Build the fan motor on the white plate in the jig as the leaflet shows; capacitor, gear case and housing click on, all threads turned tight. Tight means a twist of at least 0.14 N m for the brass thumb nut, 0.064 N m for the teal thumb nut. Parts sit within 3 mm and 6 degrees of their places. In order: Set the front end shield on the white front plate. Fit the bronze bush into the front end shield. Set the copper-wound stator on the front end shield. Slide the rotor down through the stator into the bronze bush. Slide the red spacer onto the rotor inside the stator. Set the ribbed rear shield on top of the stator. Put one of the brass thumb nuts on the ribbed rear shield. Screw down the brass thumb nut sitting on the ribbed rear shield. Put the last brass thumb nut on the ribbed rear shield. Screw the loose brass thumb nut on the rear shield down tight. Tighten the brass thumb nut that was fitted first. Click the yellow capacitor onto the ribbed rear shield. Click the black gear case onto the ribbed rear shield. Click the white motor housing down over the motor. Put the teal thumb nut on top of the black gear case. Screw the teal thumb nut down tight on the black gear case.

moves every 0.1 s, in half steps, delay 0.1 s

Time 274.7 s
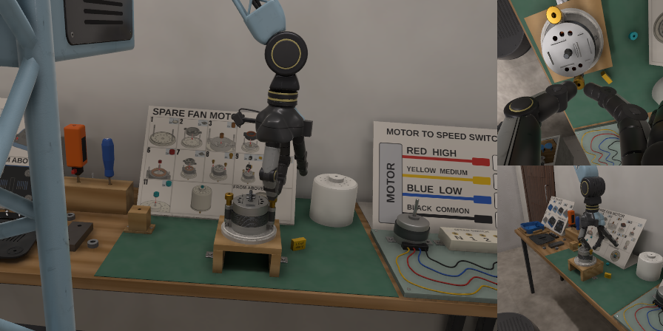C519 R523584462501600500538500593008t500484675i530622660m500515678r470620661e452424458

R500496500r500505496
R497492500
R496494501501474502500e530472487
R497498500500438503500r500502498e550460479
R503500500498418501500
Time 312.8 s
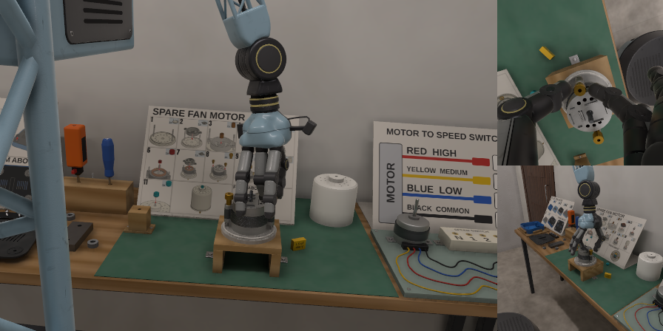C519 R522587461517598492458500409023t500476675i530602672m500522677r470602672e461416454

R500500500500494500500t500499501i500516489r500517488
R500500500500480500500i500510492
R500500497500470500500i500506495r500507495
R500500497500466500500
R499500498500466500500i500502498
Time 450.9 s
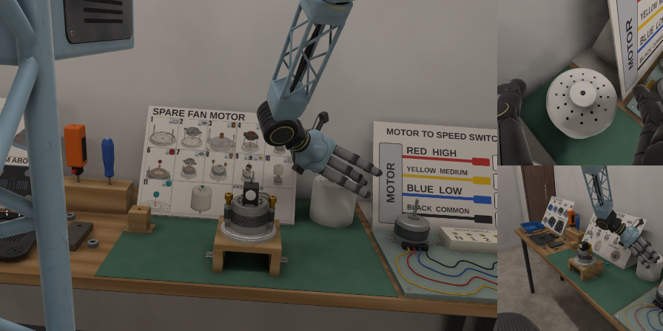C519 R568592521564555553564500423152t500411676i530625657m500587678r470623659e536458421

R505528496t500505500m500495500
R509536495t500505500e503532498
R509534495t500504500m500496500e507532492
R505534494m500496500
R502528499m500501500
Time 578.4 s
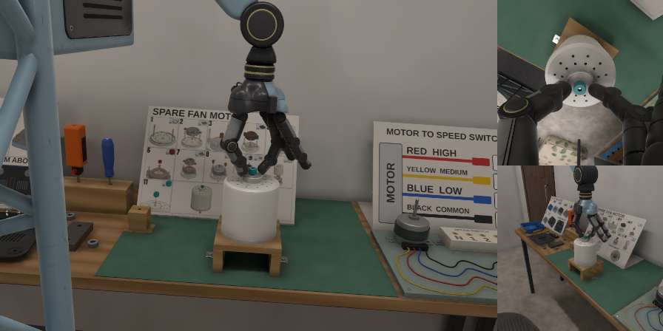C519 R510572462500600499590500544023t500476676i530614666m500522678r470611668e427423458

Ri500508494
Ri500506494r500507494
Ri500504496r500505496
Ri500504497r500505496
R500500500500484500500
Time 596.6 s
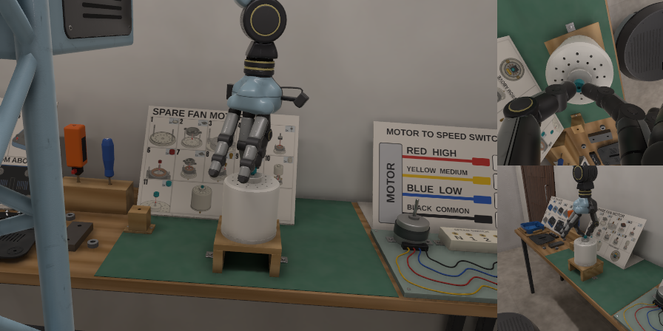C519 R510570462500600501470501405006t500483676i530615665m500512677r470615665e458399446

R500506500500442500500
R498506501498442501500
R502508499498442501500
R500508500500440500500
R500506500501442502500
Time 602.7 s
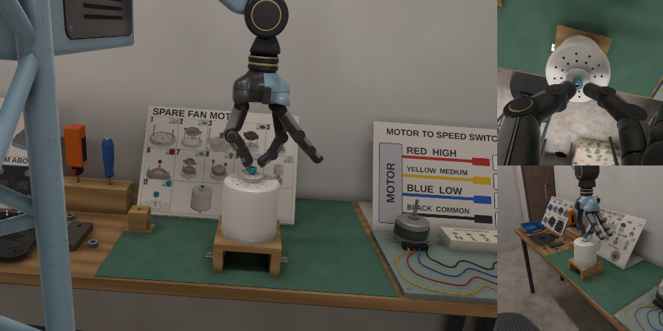C519 R511568462499600500599501514008t500483676i530623659m500514678r470623659e418432459

R500508500t500507498i500500499m500490497r500500499
R500510500500484500500t500501500i500503498m500499500r500503497
R500510500500460500500t500505498i500502498m500493497r500502498
R500508500500446500500t500498501i500505496m500504502r500503497
R500508500501442502500t500498502m500504502r500503497
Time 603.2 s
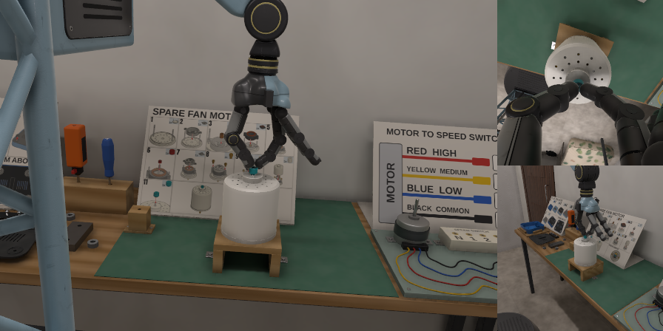C519 R511570462499600500595501532000t500487674i530623659m500509676r470620661e419432459

R500508500501442502500t500498501i500501499m500501501r500505496
R499506498500442500500t500503499i500497503m500495498r500503497
R500506500500442500500t500502499i500495504m500495498r500499500
R500506500500442500500i500495504r500497502
R500506500500442500500t500502500i500495504m500495499r500498502
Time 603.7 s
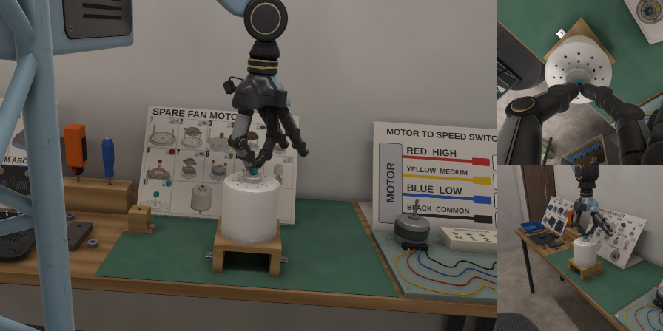C519 R511570462499600500566501576000t500487674i530620661m500510676r470616664e420430459

R500506500500442500500t500503500i500492506m500494498r500499500
R500508500500442500500t500504499i500492506m500493497r500499500
R499508498500442500500i500492506m500493497r500497502
R499506498501442502500t500502499i500493505m500495498r500492505
R500506500501442502500t500501500i500496503m500497499r500492505
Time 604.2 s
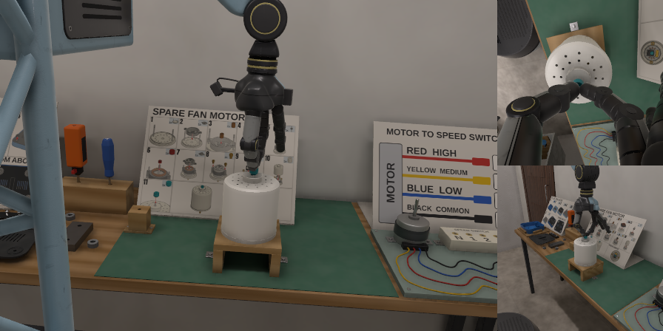C519 R511570462499600500518501598000t500488674i530610669m500509676r470612667e422428459

R500506500500442500500i500500499
R500506500500442500500i500503498m500498500r500496502
R499506498500442500500i500504497
R500508497501442502500t500500501
R500508497501442502500i500505496m500499500r500501500
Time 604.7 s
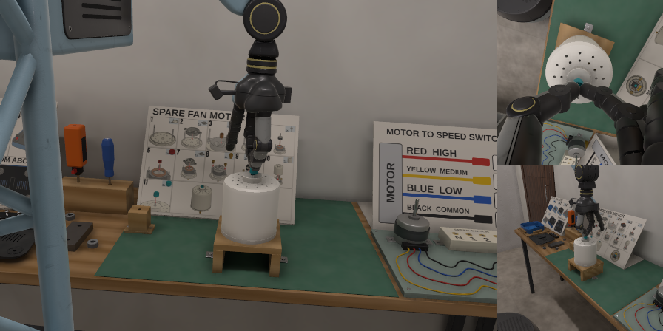C519 R510570462499600500466500594000t500488674i530608670m500509676r470603672e424425458

R502506499500442500500t500498501i500506496m500500501r500503498
R500506500500442500500i500507495m500501500r500505497
R500508500500442500500i500509493m500501501r500507496
R500506500500442500500i500507494r500508495
R500506500501442502500i500507495r500507495
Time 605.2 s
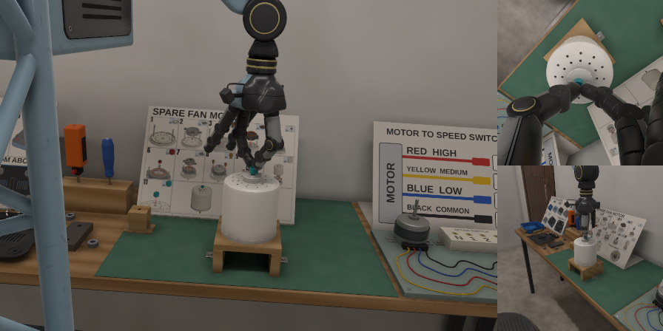C519 R510570462499600500424500564000t500489674i530613667m500510676r470610669e425423458

R500506497501442502500t500499501i500505496m500498500r500502498
R500506497500442500500i500504497m500499500r500499501
R499508498500442500500
R500508500500442500500t500498501m500500501r500499501
R502506499500442500500t500497501i500503497r500501499
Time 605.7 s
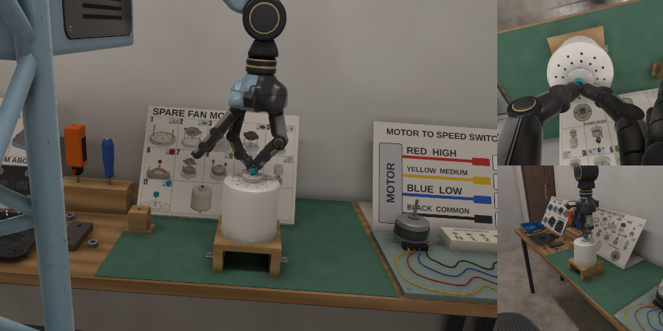C519 R510569462499600500401499517000t500489674i530615665m500510677r470612667e428420457

R502506499500442500500i500504497m500501501r500503497
R499506498501444502500i500505496r500505496
R500506497500444503500r500505496
R502508499498442501500i500504496r500504497
R500506500500442500500r500502499
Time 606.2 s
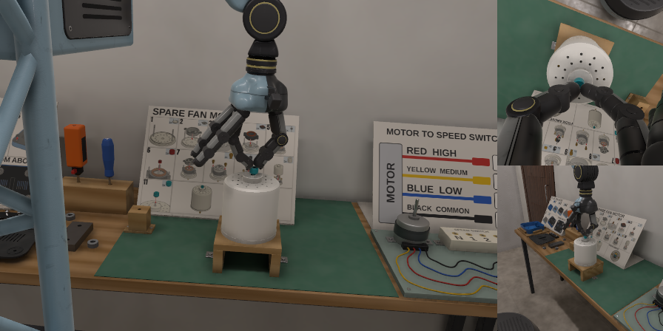C519 R510569462499600500406499466000t500488674i530620662m500510677r470617663e432417456

R500506500500442500500t500499501i500500499m500499500r500499501
R502506499501442502500t500500501i500501499m500497499r500495504
R502506499501442502500i500501499
R502508499500442500500i500501499r500494504
R502508499500442500500t500499501m500499500
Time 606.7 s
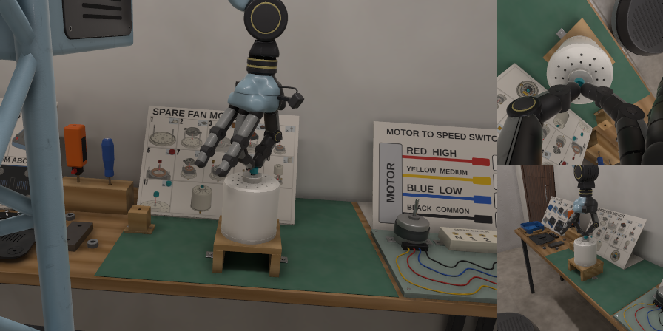C519 R511569462499600500436499423000t500488674i530614666m500510677r470614665e436413455

R500506500500442500500t500498501i500504497
R502506499500442500500i500506496m500500501r500502499
R502506499500442500500t500497501i500507495r500504497
R500508500501442502500i500505496m500501500r500505496
R500508500500442503500i500504497m500501500r500505496
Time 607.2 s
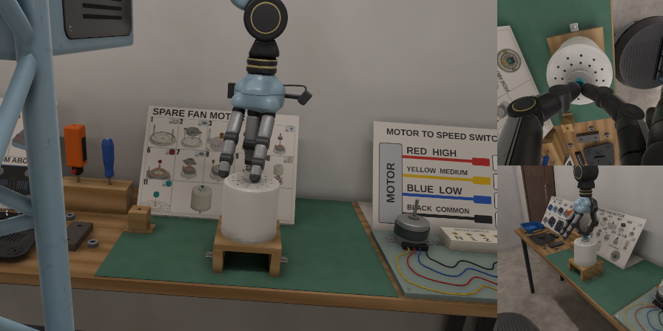C519 R511569462500600500484500401000t500488674i530618663m500511677r470613666e440410453

R500506500498442501500i500503497r500505497
R500506500500442500500t500499501i500502498m500498500r500503498
R499506498500442500500t500501500i500499500m500494498r500496503
R500506497501442502500i500499501r500496503
R500506500501442502500i500499501r500494504
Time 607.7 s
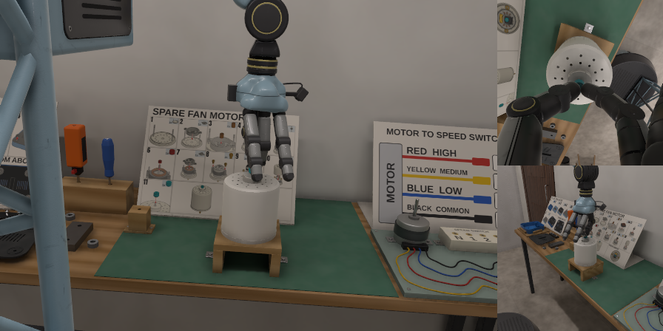C519 R511569462499600500536500407000t500488674i530615665m500510677r470616664e446406451

R500508500500442500500t500502500i500499501m500495498r500492505
R498508501498442501500t500501500i500497502m500496499r500492505
R497506500498442501500r500492505
R499506498500442500500m500497499r500493504
R499506498500442500500t500499501i500498501r500497502
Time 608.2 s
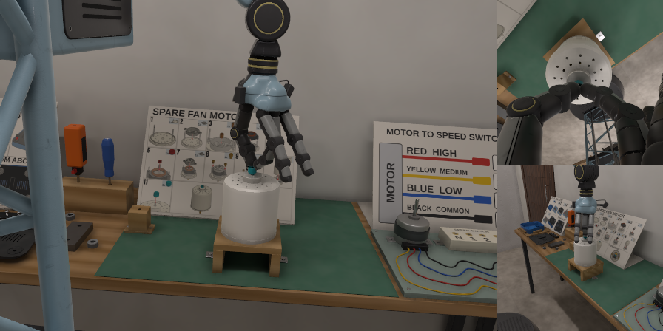C519 R511569462499600500578501437000t500488674i530612667m500509676r470606670e452402449

R499508498500448503500i500499500m500499500r500501499
R500508500498468501500t500498501m500500501r500505497
R500506500500488500500m500501500r500506496
Ri500502498r500507496
Rt500498502i500504497r500507496
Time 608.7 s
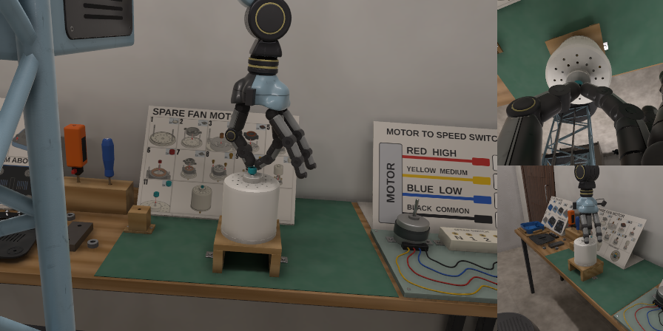C519 R511569462499600500593501463000t500488674i530611668m500510677r470609669e456400447

R500500500t500497502i500505497m500501501r500506496
R499498498t500494502i500506496m500504501r500505496
R498498497t500490501i500508494m500508501r500508494
R500496497t500489501i500508493m500511501r500509493
R500494500t500491501i500507494r500507494
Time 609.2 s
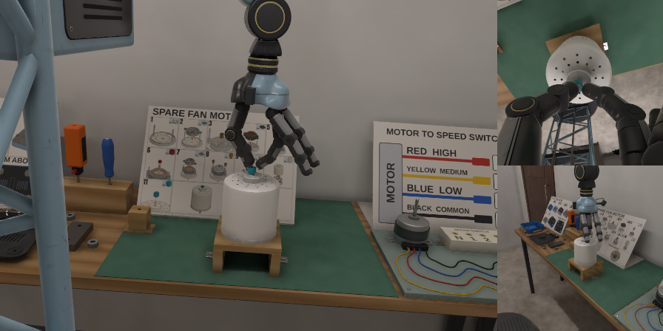C519 R511569462499600500593501463010t500482675i530619661m500516678r470620661e455400447

R500496500
hold
Rr500503497
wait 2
R497498500t500502500m500497500r500503497
R494498499t500505500m500494500
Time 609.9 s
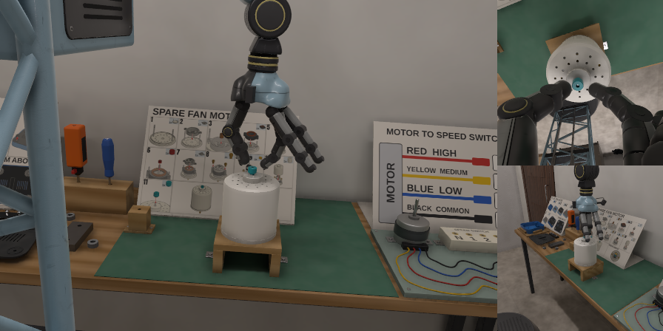C519 R511568462499600500593501463023t500476676i530625657m500522678r470622659e455399447

Rt500505500
Rt500505500m500494500
Rt500505500m500494500
Rt500505500m500494500
Rt500505500m500494500
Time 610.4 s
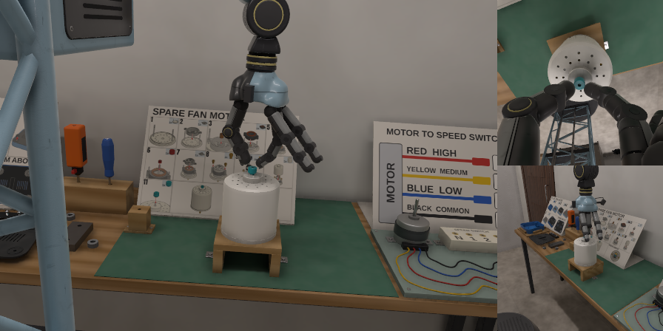C519 R510568462499600500593501463008t500482676i530625657m500514679r470621660e454399447

Rt500505500m500494500
Rt500505500
Rt500505500
Rt500503498i500499501m500493497r500503497
R500500500t500504498i500496503m500491496r500501499
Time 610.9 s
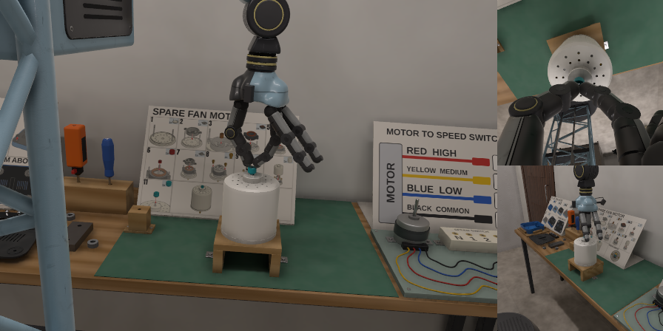C519 R510568462499600500593501463000t500488676i530625657m500509679r470621660e454399447

Ri500493506m500494497r500499501
R500504500t500503499i500492506r500498501
R500508500i500493505m500495498r500498501
R500510500i500493505r500498501
R500510500m500496499r500494504
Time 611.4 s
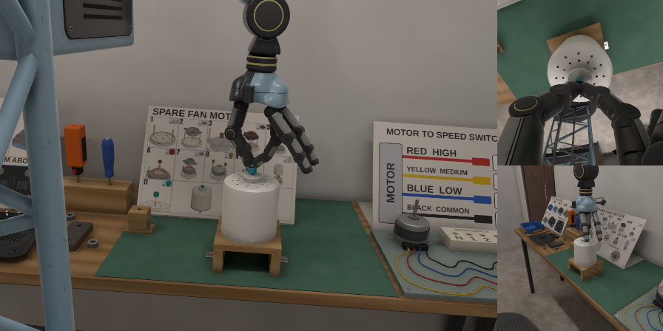C519 R511568462499600500593501463000t500488676i530615664m500507678r470617663e455399447

Rt500502499i500496503r500494505
R499510498500500500500m500497499
Rr500497502
R497508500t500502499r500500499
Rm500498500r500501499
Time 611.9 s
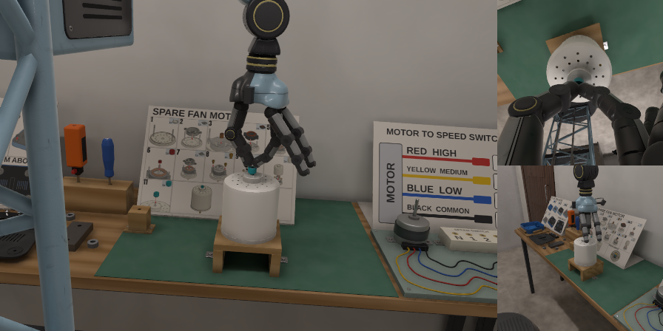C519 R511568462500600500593500463000t500487676i530611667m500506677r470611668e455399447

Rr500499500
Rr500499501
Rt500501499
Rm500498500
R500512500m500499500
R500516500
R497516500
R497516500
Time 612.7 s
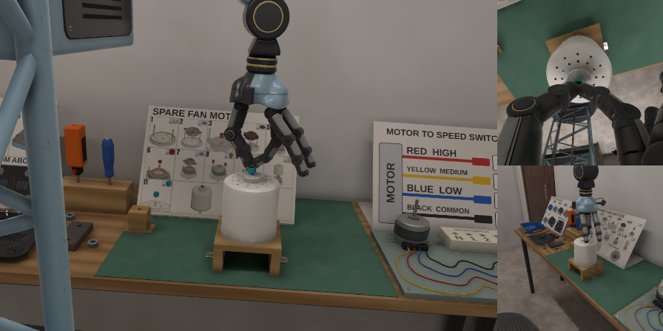C519 R511569462500600500593500463000t500486675i530611667m500505676r470611668e455400447

R497516500t500512494i500501500m500485493r500501499
R497518500t500518491i500498501m500476487r500498501
Rt500519491i500496503m500475487r500496502
Rt500519492i500495503m500474487r500495503
Rt500496502i500516488m500506504r500516488
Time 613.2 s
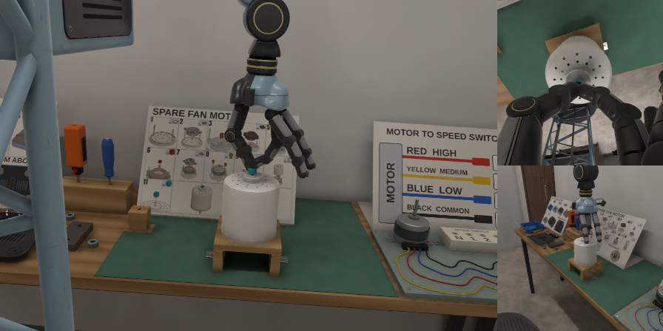C519 R511569462500600500593500463000t500488674i530609669m500505675r470608669e455400447

Rt500500502m500503504
Rt500501501i500514489m500502503
R497518500
R501500502500500500500t500498500m500509503
R498500501t500496500m500512504
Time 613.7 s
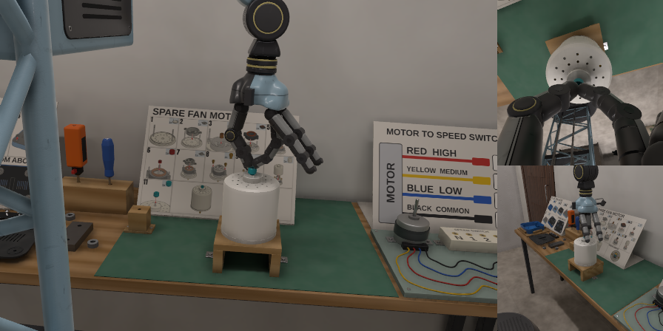C519 R511569462500600500593500463000t500486676i530624657m500505675r470625657e455400447

R497500500t500497500m500510502
R497494500m500508502
R498490501497506500500m500508502
R498490501497538500500m500504501
R497496500499572498500m500499500
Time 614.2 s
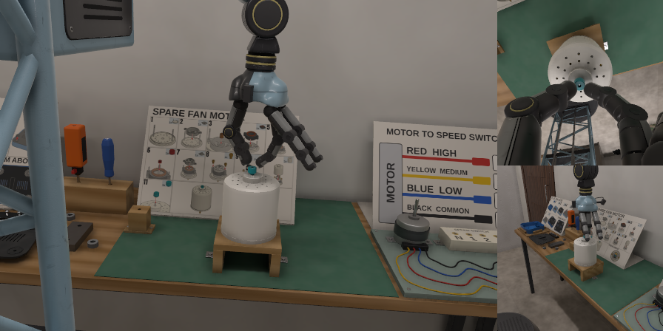C519 R510567462500600499591500459011t500483676i530625657m500517678r470625657e451400447

R500500500500588497500
R500500500502590499500
R500500500500590500500
R499500498499590498500m500499500
R498502501499588498500e457530516
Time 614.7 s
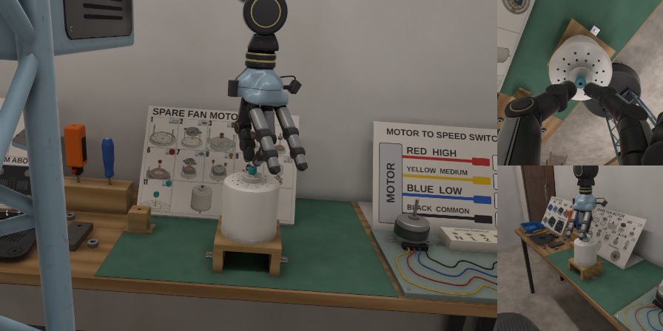C519 R510567462500600500533500406009t500483676i530625657m500516678r470625657e441405451

R500500500500588497500e452534517
R500500500500586497500
R498500501500584500500
R500502500500584500500
R502500499499586498500
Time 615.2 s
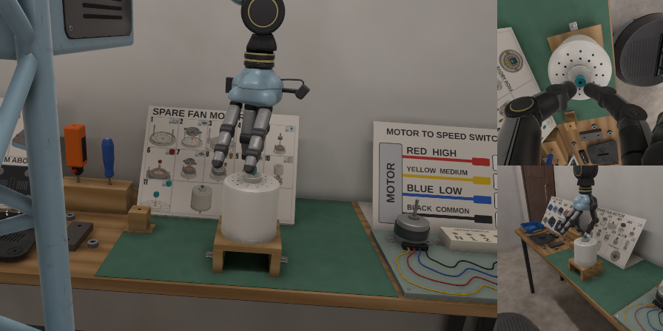C519 R510567462500600500455500410009t500483676i530625657m500515678r470625657e432412454

R499500498499586498500
R498500501500586497500
R498500501502584499500
R501500502500584500500
R501500502500582500500
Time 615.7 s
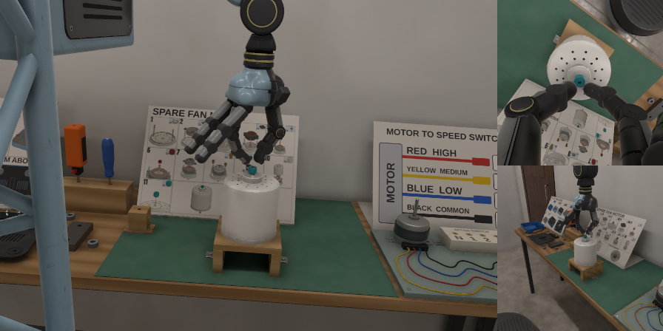C519 R510567462500600500405500469009t500483676i530625657m500515678r470625657e427417456

R498502501499582498500e479522506
R500500500499582498500
R500500500500582500500
R501500502502582499500
R503500500500582497500
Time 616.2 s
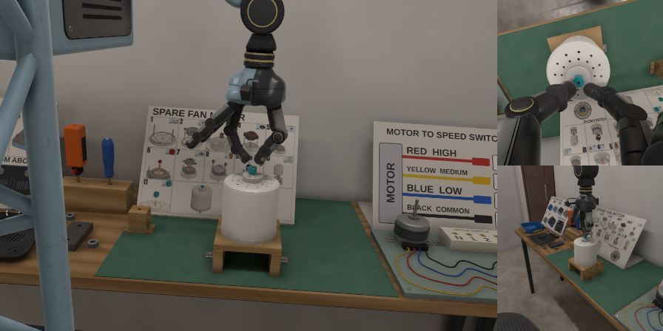C519 R509567463500600500410500543009t500483676i530625657m500515678r470625657e423421457

R500500500499582498500
R500500500500582500500
R503500500500582500500e488516504
R503500500500582500500
R500500500502582499500
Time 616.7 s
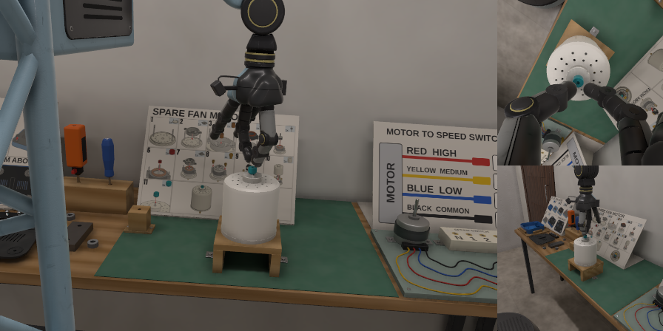C519 R510567463500600499465501594009t500483676i530625657m500515678r470625657e420425458

R500500500500582497500
R502500499499582498500
R500500500500582500500
R500500500502582499500
R502500499502582499500e490516503
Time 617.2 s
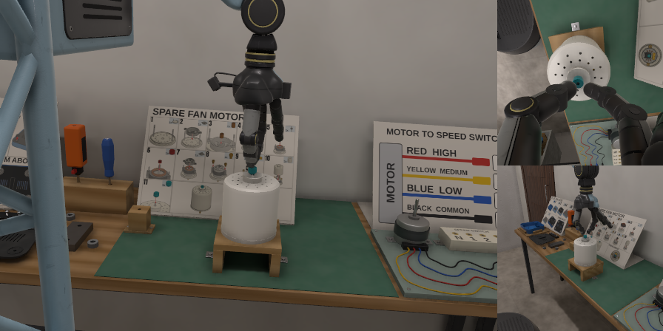C519 R510567463500600500539500592009t500483676i530625657m500515678r470625657e418427458

R502500499500582500500
R500500500500582500500
R502500499500582500500
R502500499500582500500e482524503
R500500500499572498500
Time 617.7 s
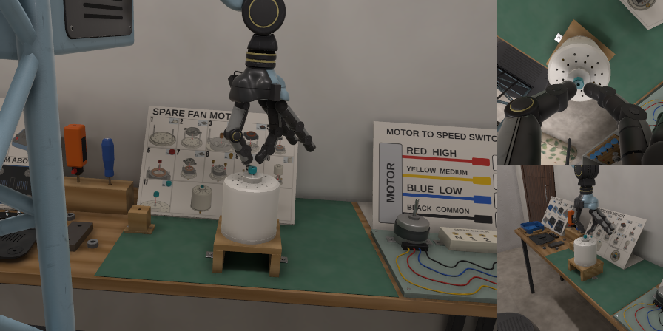C519 R510567462499600500592501539008t500483676i530625657m500515678r470625657e416431459

R498500501499540498500
R500498500502512499500
hold
hold
hold
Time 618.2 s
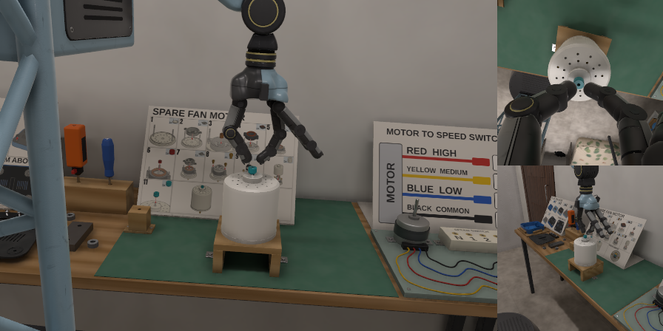C519 R510567463500600500599500515009t500483676i530625657m500515678r470625657e415433459

R502504499t500501500
R503512498t500504499i500498501m500494498r500498502
R503520498500494500500t500501500i500500499m500498500r500499500
R502516499498472501500i500501499m500500501r500500499
R500510500498452501500m500501501r500501499
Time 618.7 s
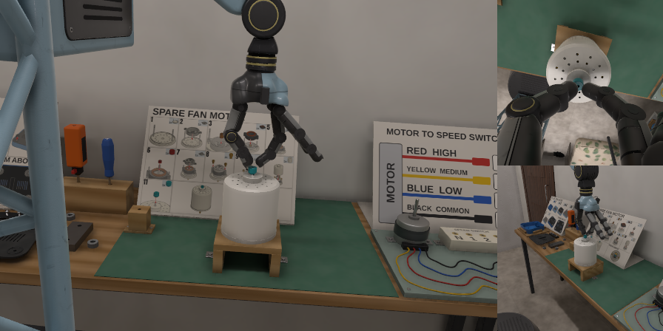C519 R511569462500600500598500519003t500485675i530623657m500512678r470623658e416434459

R500508500500444500500
R500506500500442500500
R500504500500442500500
R500504500500442500500
R500504500500442500500t500497502
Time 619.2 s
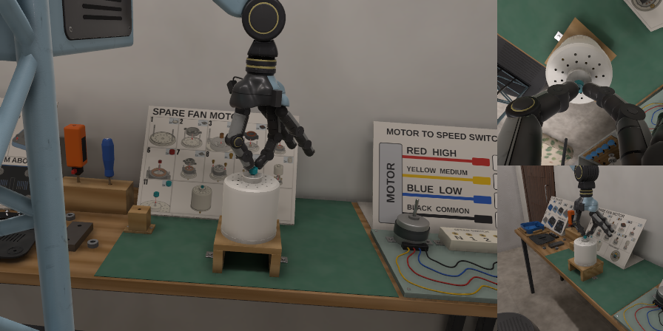C519 R510570462500600499576500564004t500486675i530625656m500513678r470625657e417433459

R500506500501442502500
R501506502501442502500
R503506500500442500500
R500504500500442500500m500500499
R500504500500442500500t500497502
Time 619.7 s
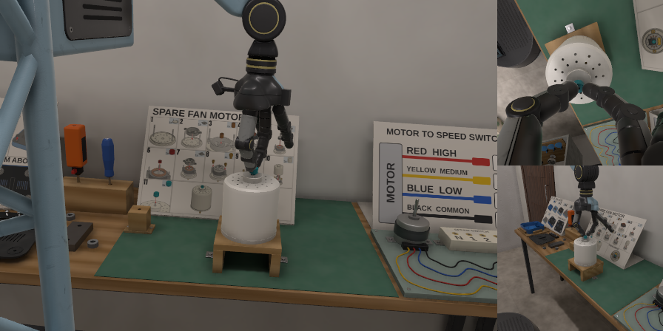C519 R510570462500600500533501594005t500485676i530625656m500513678r470625657e419431459

R502506499500442500500
R501504502500442500500
R501504502500442500500m500499500
R501504502500442500500t500499500
R500506500500442500500
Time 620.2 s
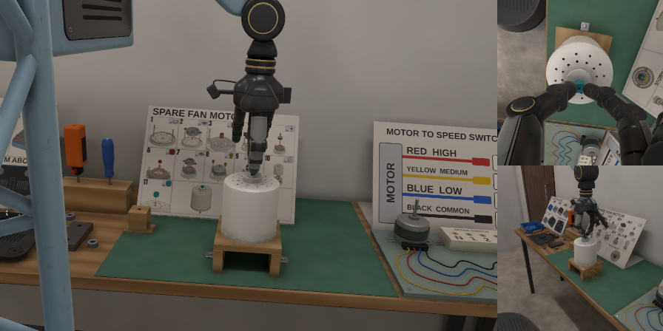C519 R510570462500600499487501599007t500483677i530625656m500514678r470625657e420429459

R498506501501442502500
R500504503501442502500t500500499
R501504502500442500500t500501500m500499501
R500504500500444500500
R500504500500444500500t500502499i500499501m500497499
